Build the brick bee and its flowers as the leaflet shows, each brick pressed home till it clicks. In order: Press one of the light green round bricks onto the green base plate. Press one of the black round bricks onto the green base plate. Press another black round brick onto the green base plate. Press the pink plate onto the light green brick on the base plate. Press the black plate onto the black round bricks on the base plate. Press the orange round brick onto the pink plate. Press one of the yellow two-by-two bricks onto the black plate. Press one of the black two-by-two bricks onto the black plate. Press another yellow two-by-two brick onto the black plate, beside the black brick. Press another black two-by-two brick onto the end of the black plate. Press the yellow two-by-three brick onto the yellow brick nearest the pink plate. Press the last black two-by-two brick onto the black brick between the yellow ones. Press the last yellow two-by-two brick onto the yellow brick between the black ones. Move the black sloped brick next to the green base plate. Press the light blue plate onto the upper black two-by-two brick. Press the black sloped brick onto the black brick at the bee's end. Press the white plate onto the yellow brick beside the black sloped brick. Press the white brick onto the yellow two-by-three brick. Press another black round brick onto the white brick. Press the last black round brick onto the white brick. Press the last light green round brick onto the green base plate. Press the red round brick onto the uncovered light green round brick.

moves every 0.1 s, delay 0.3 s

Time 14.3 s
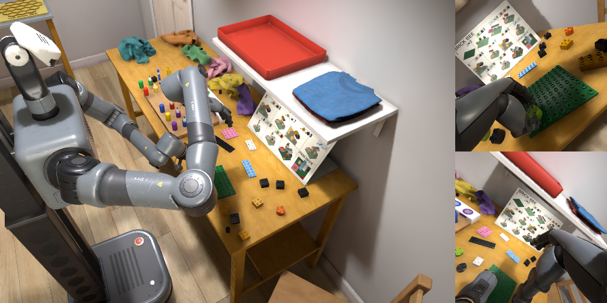C546 R486677457501600500589499545096t517487622i529606623m506607625r482607621e478646357 L473748463502600500408502462023t517472623i525432624m506432624r486457556e378714509

R544492473500489501500 L500499500t500502500i500498500m500498500
R543493474500490500500 L500495500t500506500i501494500m500495500r500501502
R540494475500491499500 L500490500t500509500i501493500m500493500r500502505
R533495480500493500500 L500484500i500495500m500495500r500503506
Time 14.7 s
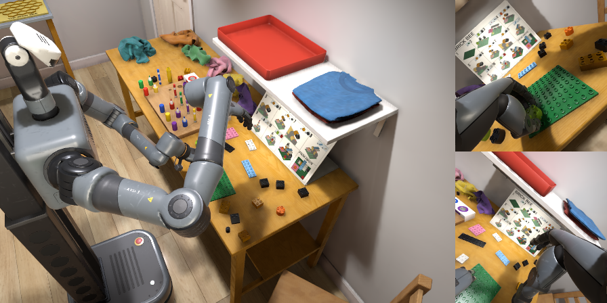C546 R504673446500600500582500557096t517487622i529606623m506607625r482607621e474646344 L473748463502600500408502462028t517475623i526430624m506430624r486457556e378714509

R524497485500495500500 L499481503500499500500r500502507
R512499493 L495481516500496500500r500501505e497495509
R503500498 L490482532500493500500r500500504e488494516
L485483543500491500500e480494518
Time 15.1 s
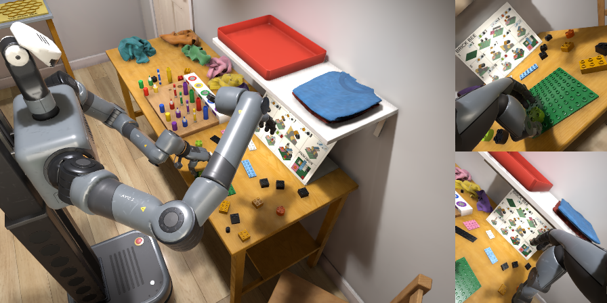C546 R519671437500600500575500566096t517487622i529606623m506607625r482607621e472647340 L473744463502600500408502462042t517482623i526424624m506424624r487459560e379713510

L483484549500490501500e476493518
L483485551500490501500e474491518
R500500500 L482485551500490500500e473490518
L481486551501490500500e472489517
